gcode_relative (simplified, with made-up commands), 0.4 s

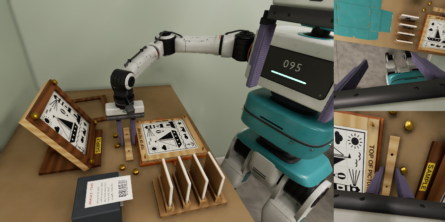R 516 -310 876, 0 0 -100, 96 -29 0, 32. L 358 105 1237, 0 0 -100, 0 -100 0, 128. Base. Camera 708 259 1391, -46 -71 -53, -85 52 5

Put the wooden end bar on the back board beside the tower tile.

T1 G91 G1 X0.0 Y0.0 Z0.0 A0.0 B0.0 C0.0 S0.4
